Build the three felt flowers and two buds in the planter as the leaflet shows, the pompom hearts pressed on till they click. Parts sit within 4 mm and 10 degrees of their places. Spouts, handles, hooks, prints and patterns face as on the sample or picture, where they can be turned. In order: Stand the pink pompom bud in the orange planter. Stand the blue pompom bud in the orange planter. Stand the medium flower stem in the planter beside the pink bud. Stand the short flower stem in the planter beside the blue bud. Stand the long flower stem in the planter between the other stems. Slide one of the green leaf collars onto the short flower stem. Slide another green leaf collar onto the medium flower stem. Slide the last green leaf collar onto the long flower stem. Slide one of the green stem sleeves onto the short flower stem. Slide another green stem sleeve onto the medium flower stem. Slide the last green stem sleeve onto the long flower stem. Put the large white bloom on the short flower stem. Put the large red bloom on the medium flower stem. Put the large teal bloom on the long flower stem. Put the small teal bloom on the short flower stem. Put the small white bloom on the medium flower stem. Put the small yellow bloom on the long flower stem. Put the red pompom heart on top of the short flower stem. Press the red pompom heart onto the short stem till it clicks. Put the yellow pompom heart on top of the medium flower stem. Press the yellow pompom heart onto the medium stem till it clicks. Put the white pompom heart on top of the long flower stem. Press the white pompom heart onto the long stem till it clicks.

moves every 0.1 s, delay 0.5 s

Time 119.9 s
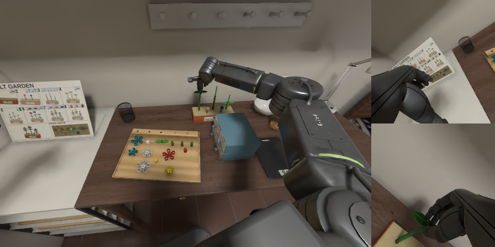C546 R520597408503600509493491599010t513527605i520549605m505550605r492534553l483534548e573551326 L385558296500600500535500406081t513510603i518411604m503410605r489410602l476412586e376533202 E479546

R502502500493500502500
R502503500493500502500
R501509500495501502500
R501515500497501501500
R501519499
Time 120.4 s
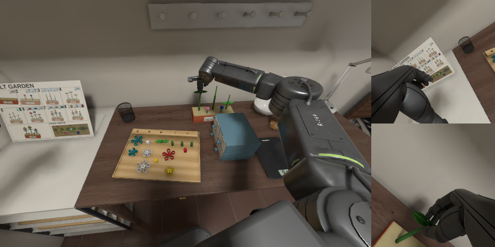C546 R520597408503600508493492599010t513527605i520549605m505550605r492534553l483534548e573551326 L385558296500600500535500406081t513510603i518411604m503410605r489410602l476412586e375533202 E479546

R501521499
R501522499
R501521499
R501518499
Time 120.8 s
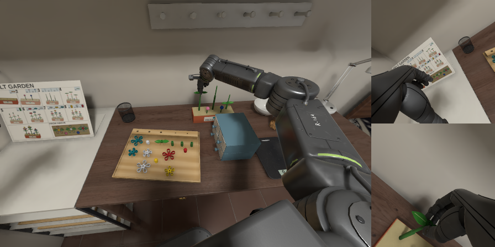C546 R520599408500600501493499600010t513527605i520549605m505550605r492534553l483534548e571552326 L385558296500600500535500406081t513510603i518411604m503410605r489410602l476412586e375533202 E479546

R501513499
R500508499
hold
hold
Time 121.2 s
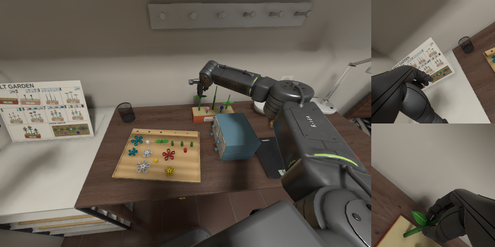C546 R520606408500600500494500600010t513527605i520549605m505550605r492534553l483534548e570556327 L385558296500600500535500406081t513510603i518411604m503410605r489410602l476412586e375533202 E479546

hold
R501499499
hold
hold
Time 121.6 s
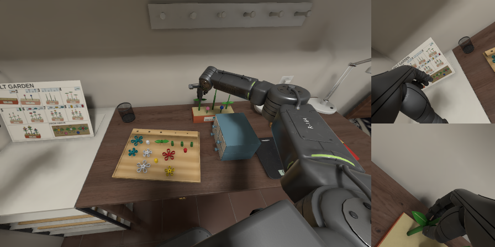C546 R520610408500600500494500600010t513527605i520549605m505550605r492534553l483534548e570557327 L385558296500600500535500406081t513510603i518411604m503410605r489410602l476412586e375533202 E479546

Rt501503499i500499500m500499499r500500499
Rt500501500m500499500r500500499
Rt500499500i500501500m500501500r500500501
Rt500498500i500501500m500502500r500500501
Rt500498500i500502500m500502500
Rt500497500i500503500m500503500
Rt500495500i500506500m500506500
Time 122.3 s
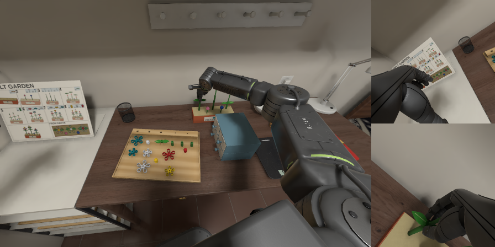C546 R520611408500600500494500600010t513527605i520550606m505550605r492534553l483534548e570557327 L385558296500600500535500406081t513510603i518411604m503410605r489410602l476412586e375533202 E479546

Rt500495500i500508500m500507500r500500501l500500501
Ri500506500
Rl500500501
Rr499499501l500500501
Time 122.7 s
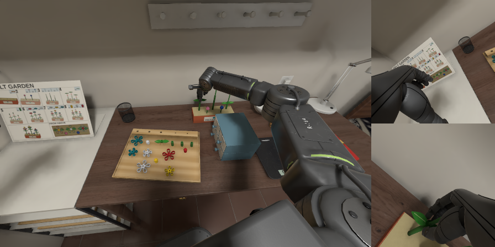C546 R520611408500600500494500600014t513525605i520551606m505552605r492534553l483534548e570557327 L385558296500600500535500406081t513510603i518411604m503410605r489410602l476412586e375533202 E479546

hold
hold
Rl500499501
hold
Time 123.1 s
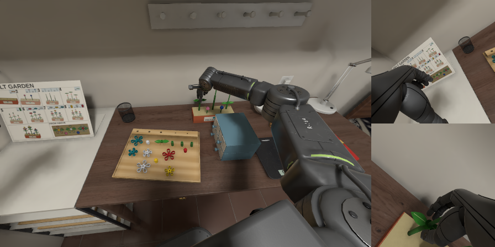C546 R520611408500600500494500600027t512520605i520559606m505559606r492534554l482534548e570557327 L385558296500600500535500406081t513510603i518411604m503410605r489410602l476412586e375533202 E479546

hold
R501490499t500496500i500504500m500504500
R501481499t500490500i500510500m500510500
R501472499t500490500e501487500
R500469499e500484501
R500467499
R500468498
R497469495500498499500
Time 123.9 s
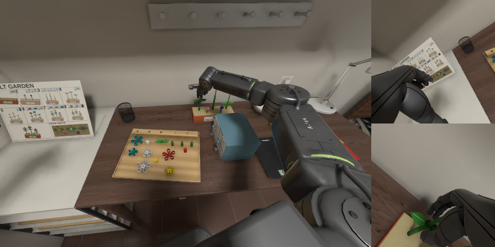C546 R521608409500600500494500600035t512516605i520563606m505563606r491533555l482533550e570556326 L385558296500600500535500406081t513510603i518411604m503410605r489410602l476412586e375533202 E479546

R493473489499496498500
R485485481498493496500
R477498473497489494500
R469512464497486492500
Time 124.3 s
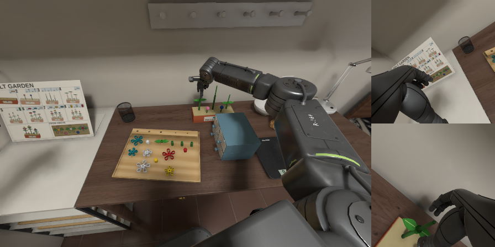C546 R520598409500600500494500600047t512509605i520569606m505569606r491533555l482533550e571551327 L385558296500600500535500406081t513510603i518411604m503410605r489410602l476412586e376533203 E479546

R464521458496484490500
R461527454496483490500e490505503
R460530452496483490500e486505504
R459532451497484490500e482505505
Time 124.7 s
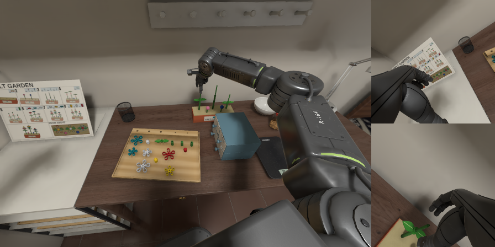C546 R515592402505600499485502599048t512509605i520569606m505569606r491533555l482533550e571548326 L385557296500600500535500406081t513510603i518411604m503410605r489410602l476412586e375533202 E479546

R459533451497484491500
R459533452498484491500
R460534452498484490500
R460535452499484490500e466504505
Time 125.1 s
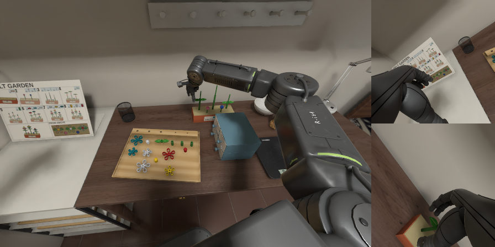C546 R505599390515599497470508595048t512509605i520569606m505569606r491533555l482533550e569549327 L385557296500600500535500407081t513510603i518411604m503410605r489410602l476412586e376532202 E479546

R461534453499484490500e460501505
R465532456499483489500
R469530461499483489500
R475527468499487492500e466508500
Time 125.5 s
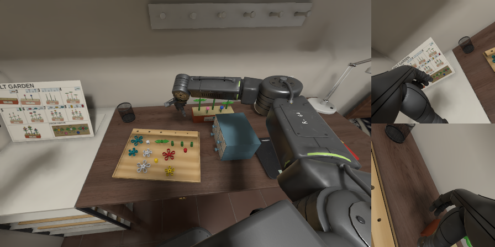C546 R490613373528596499453515587048t512509605i520569606m505569606r491533555l482533550e561553329 L385558296500600500535500407081t513510603i518411604m503410605r489410602l476412586e376533202 E479546

R480526474500492495500e469503499
R486522482500496498500e477502498
R491518488500497499500e484503499
R496511494
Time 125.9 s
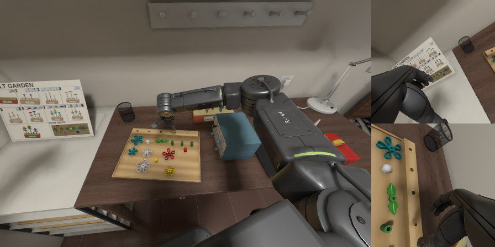C546 R480621361538592504441521578048t512509605i520569606m505569606r491533555l482533550e549553330 L385558296500600500535500406081t513510603i518411604m503410605r489410602l476412586e376533203 E479546

hold
R501501499
hold
hold
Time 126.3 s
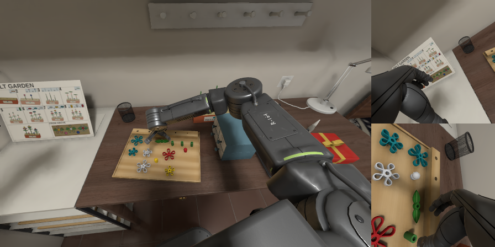C546 R474629354542590507437524574048t512509605i520569606m505569606r491533555l482533550e541555330 L385558296500600500536500407081t513510603i518411604m503410605r489410602l476412586e376532202 E479546

hold
hold
R502500500
hold
hold
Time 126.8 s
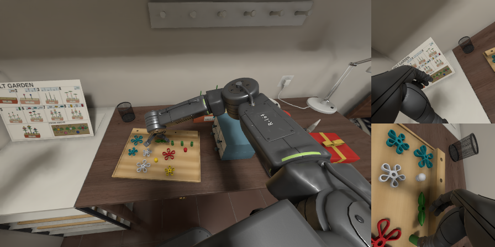C546 R474630353542590507436524573048t512509605i520569606m505569606r491533555l482533550e540555330 L385557296500600500535500406081t513510603i518411604m503410605r489410602l476412586e376533203 E479546

hold
R502504499
R502509498
R502512498
R501512498
R501510499
R501508499
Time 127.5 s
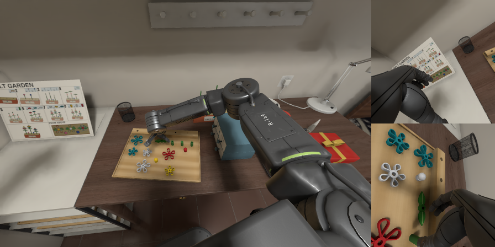C546 R474631354542590507436524573048t512509605i520569606m505569606r491533555l482533550e541555330 L385557296500600500535500406081t513510603i518411604m503410605r489410602l476412586e376533203 E479546

hold
hold
R501501494i500501500
R501500488
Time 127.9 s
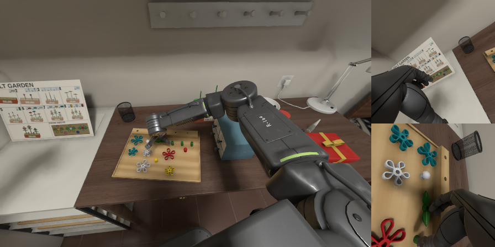C546 R474635353542590507436524573048t512509605i520569606m505569606r491533555l482533550e540558330 L385557296500600500535500406081t513510603i518411604m503410605r489410602l476412586e376533203 E479546

R500500483
R500500482
R500500483
R500500485
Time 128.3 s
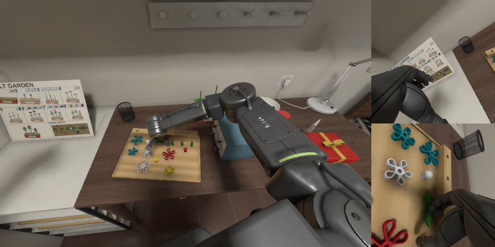C546 R474636353542590507436524573048t512509605i520569605m505569606r491533555l482533550e540558330 L385557296500600500535500406081t513510603i518411604m503410605r489410602l476412586e376533203 E479546

hold
hold
hold
hold
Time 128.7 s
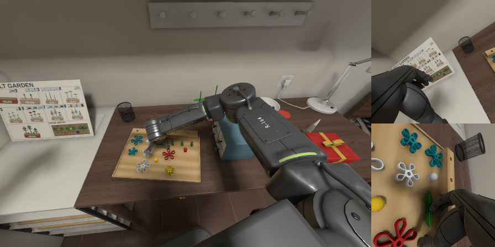C546 R474636348542590507436524573048t512509605i520570605m505569606r491533555l482533550e540559329 L385557296500600500535500406081t513510603i518411604m503410605r489410602l476412586e376533203 E479546

R501499499
R501497499
R501495499
hold
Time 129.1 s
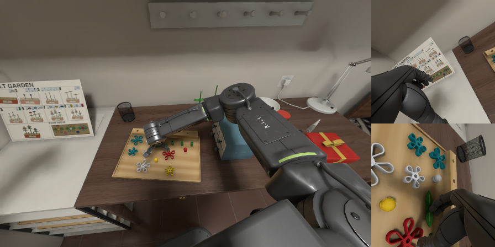C546 R474636345542590507436524573048t512509605i520570605m505569606r491533555l482533550e540559330 L385557296500600500535500406081t513510603i518411604m503410605r489410602l476412586e376533203 E479546

hold
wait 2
R501497500500504502500t500502500i500497500m500497500e500496500
R501495501500507505500t500508500i500492500m500495500e498492500
R500493502500512508500t500510500i500490500m500495500e500489501
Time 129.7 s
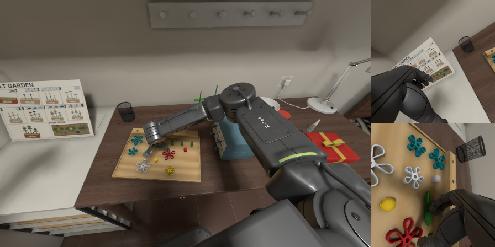C546 R474635345542590507436524573048t512509605i520570605m505569606r491533555l482533550e540558330 L385557296500600500535500406081t513510603i518411604m503410605r489410602l476412586e376533203 E479546

R500493503500516510500t500504500i500495500m500494500e502490501
R499494504501519511500t500504500i500496500m500494500
R498494505501520512500t500505499i500497499m500497499
R497495505501521512500t501516496i499491498m500494497r500501498l500500498e500499500
